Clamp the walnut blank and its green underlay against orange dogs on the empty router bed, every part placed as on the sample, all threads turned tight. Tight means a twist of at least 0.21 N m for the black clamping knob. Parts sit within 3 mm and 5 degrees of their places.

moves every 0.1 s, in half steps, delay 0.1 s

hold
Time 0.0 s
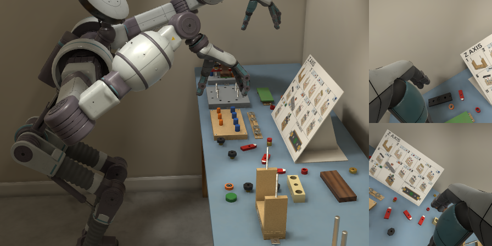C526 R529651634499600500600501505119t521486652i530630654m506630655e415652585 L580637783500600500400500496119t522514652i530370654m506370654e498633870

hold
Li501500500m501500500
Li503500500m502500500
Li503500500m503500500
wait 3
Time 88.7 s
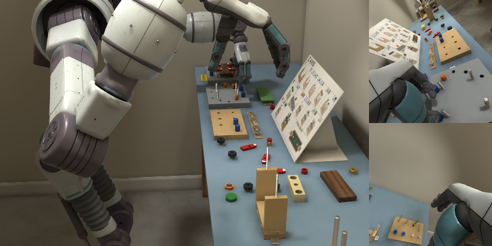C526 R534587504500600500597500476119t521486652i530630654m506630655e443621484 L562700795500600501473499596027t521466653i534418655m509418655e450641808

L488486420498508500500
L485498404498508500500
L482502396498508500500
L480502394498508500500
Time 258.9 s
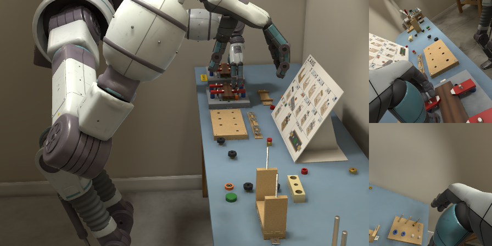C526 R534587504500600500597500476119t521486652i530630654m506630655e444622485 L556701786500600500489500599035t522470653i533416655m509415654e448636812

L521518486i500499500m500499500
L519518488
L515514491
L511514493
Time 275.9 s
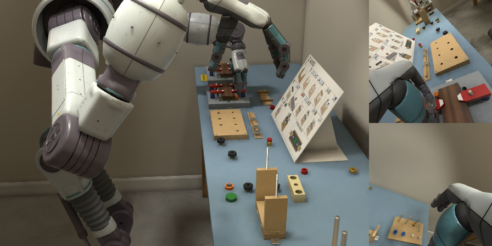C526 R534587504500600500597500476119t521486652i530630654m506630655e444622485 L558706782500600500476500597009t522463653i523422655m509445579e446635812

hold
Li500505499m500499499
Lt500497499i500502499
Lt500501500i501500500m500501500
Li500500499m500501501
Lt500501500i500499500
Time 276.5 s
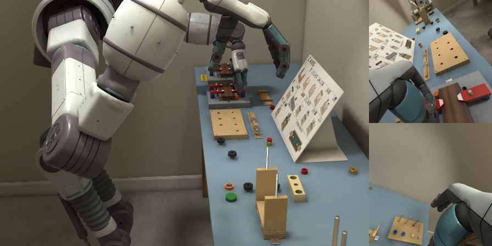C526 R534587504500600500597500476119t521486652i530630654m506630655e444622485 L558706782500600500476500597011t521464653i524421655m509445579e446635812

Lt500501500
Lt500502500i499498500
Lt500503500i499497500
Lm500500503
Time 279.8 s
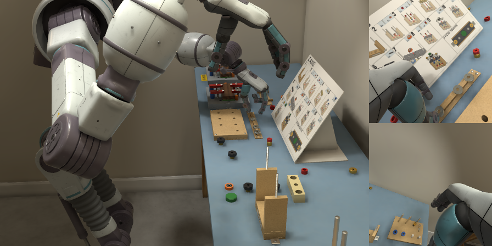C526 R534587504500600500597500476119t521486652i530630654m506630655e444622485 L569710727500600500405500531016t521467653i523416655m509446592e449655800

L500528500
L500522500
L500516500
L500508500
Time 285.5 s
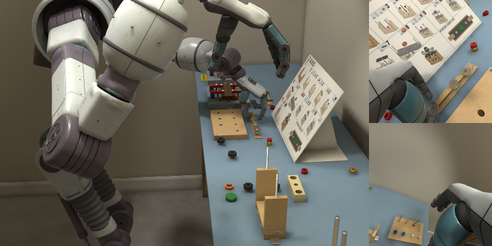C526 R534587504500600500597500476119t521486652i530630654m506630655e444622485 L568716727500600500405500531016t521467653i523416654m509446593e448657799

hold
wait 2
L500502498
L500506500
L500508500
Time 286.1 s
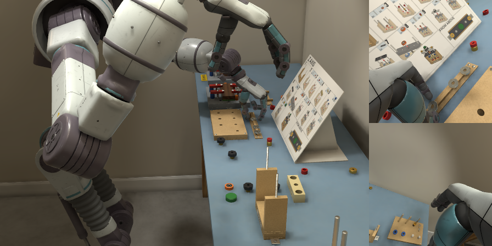C526 R534587504500600500597500476119t521486652i530630654m506630655e444622485 L568716726500600500405500531016t521467653i523416654m509446593e448658799

L500510500
L500510500
L500510500
L500508500
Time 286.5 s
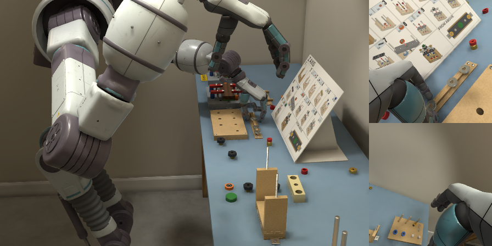C526 R534587504500600500597500476119t521486652i530630654m506630655e444622485 L568718726500600499405500531016t521467653i523416654m509446593e448658798

L500500500
hold
hold
hold
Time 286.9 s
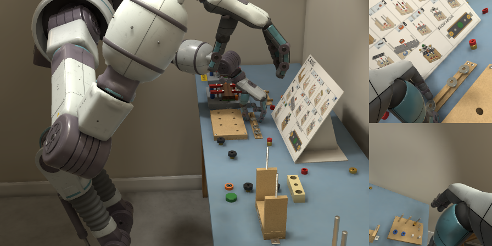C526 R534587504500600500597500476119t521486652i530630654m506630655e444622485 L568718726500600499405500531016t521467653i523416654m509446593e448659798

hold
hold
L500498502t500497500i500501500
L500496500t500495500i500503500
Lt500495500
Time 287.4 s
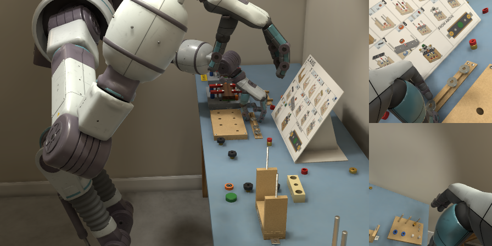C526 R534587504500600500597500476119t521486652i530630654m506630655e444622485 L568718727500600500405500531013t521465653i523417654m509446593e448658798

Lt500496500i500504500
L500500500t500496500i500504500
Lt500499500i500501500
Lt501495499i501504499m500500498
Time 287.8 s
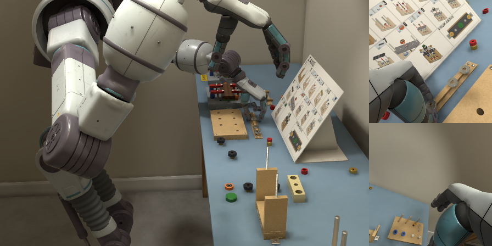C526 R534587504500600500597500476119t521486652i530630654m506630655e444622485 L568718726500600500405500531010t521462654i523419655m509446593e448658798

Lt501494498i501506498m500501496
hold
Lt501492498i501507499m500500496
Lm500500496
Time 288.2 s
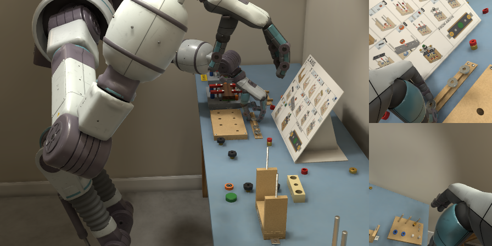C526 R534587504500600500597500476119t521486652i530630654m506630655e444622485 L568718726500600500405500531008t521462653i523420654m509446588e448658798

Lm500500496
Lm500500496
hold
L500498500t501493499m500500496
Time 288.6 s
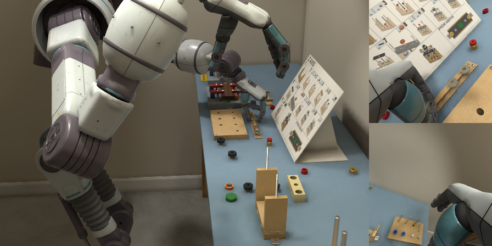C526 R534587504500600500597500476119t521486652i530630654m506630655e444622485 L568718726500600500405500531008t521461653i523420655m509446583e448658798

L500484504500502500500
L499468510500506500500
L497458530500516500500m500499498
L491460553500530500500
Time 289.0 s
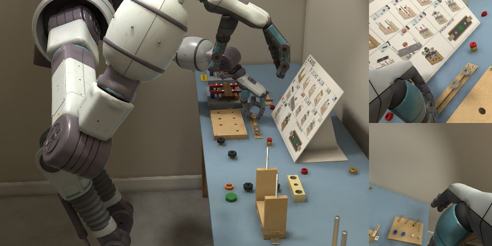C526 R534587504500600500597500476119t521486652i530630654m506630655e444622485 L568713729500600500407500536008t521461654i523420655m509446580e448654802

L488462581500544502500
L485464597500552502500
L486468607498556502500
L486472605498556502500
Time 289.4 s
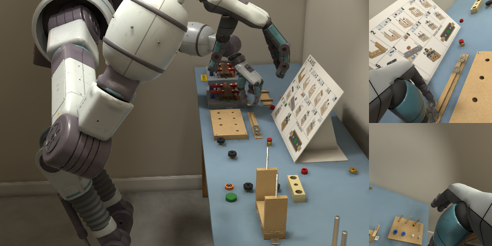C526 R534587504500600500597500476119t521486652i530630654m506630655e444622485 L565705747500600501424500565008t521461654i523420655m509445579e445637812

L486476607498558502500
L486476607498560502500
L484478607498558502500
L484480603498556502500
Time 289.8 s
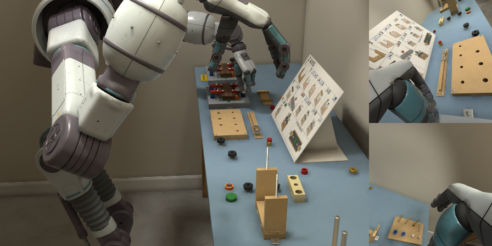C526 R534587504500600500597500476119t521486652i530630654m506630655e444622485 L562700769501600500456500590008t521461654i523420655m509445579e445631814

L484486605500558502500
L486494607500560502500
L486504603500558504500
L485508595502552504500
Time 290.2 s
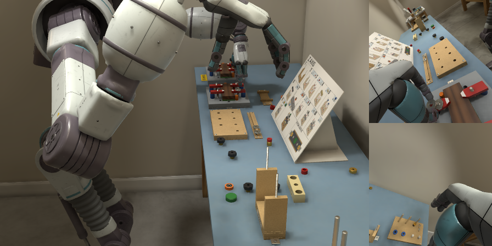C526 R534587504500600500597500476119t521486652i530630654m506630655e444622485 L558699790501600499496501600008t521461654i523420655m509445579e452633812

L489514573502540502500
L491518549502528502500
L496516526504516502500
hold
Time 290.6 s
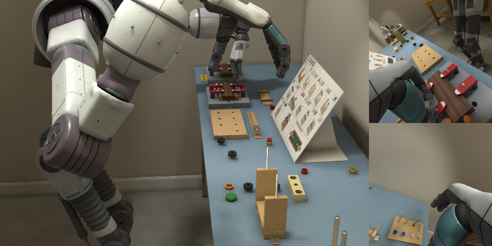C526 R534587504500600500597500476119t521486652i530630654m506630655e444622485 L556702801501600499517501599008t521461654i523420655m509445579e458634809

hold
L498500500
hold
L502502500
L504504498
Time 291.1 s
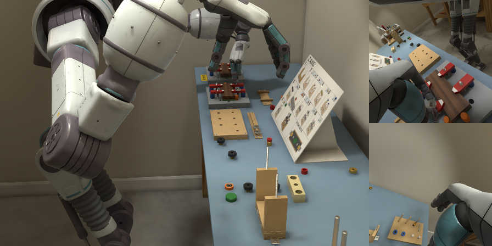C526 R534587504500600500597500476119t521486652i530630654m506630655e444622485 L556702802500600500518500598008t521461654i523420655m509445579e459634809

L504508498
L502510500
L500512500
L498512500
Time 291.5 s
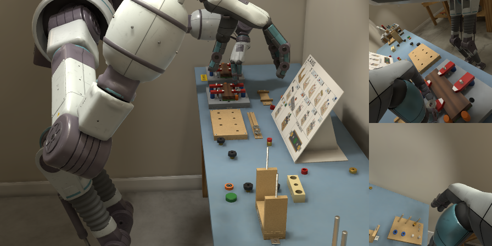C526 R534587504500600500597500476119t521486652i530630654m506630655e444622485 L557703802500600500518500598008t521461654i523420655m509445579e459635808

L500512500
L500510500
L500508500
L500506500
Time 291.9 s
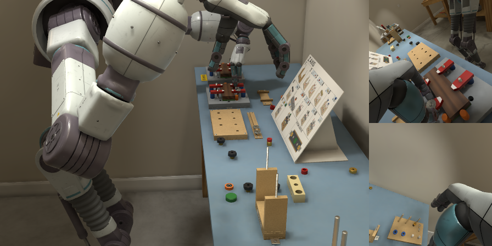C526 R534587504500600500597500476119t521486652i530630654m506630655e444622485 L557706801500600500518500598008t521461654i523420655m509445579e460636808

hold
hold
hold
Lt501496499i500504499m500499500
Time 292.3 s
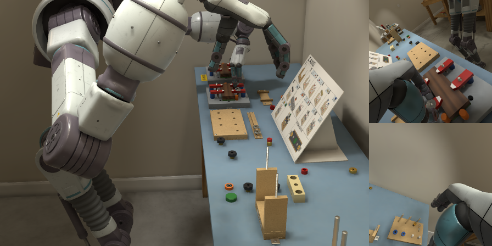C526 R534587504500600500597500476119t521486652i530630654m506630655e444622485 L557706801500600500518500598008t521461654i523420655m509445579e460636807

Lt500499500i500501500m500499500
Lt500501500i500499500m500501500
Lm500501500
Lt500501500i500499500
Lt500501500i500499500
Lt500505500i499495500
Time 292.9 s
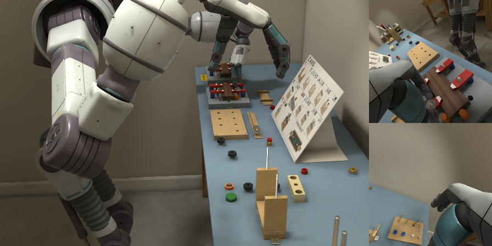C526 R534587504500600500597500476119t521486652i530630654m506630655e444622485 L557706802500600500518500598011t521463654i523418655m509445579e460636807

Lt500506500i499496500m500501506
Lt501504500i500499500m500500507
Lt500501500m500500508
Lm499499508
